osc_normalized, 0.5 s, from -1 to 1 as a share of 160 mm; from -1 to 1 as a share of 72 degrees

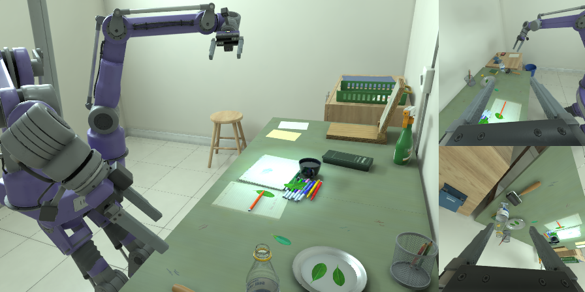R 588 -397 268, 44 37 -82, -65 76 0, 80. L 443 253 457, 27 -90 -36, -96 -28 0, 80. Camera 896 -767 617, -40 83 -40, 91 41 -6

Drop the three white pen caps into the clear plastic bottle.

done
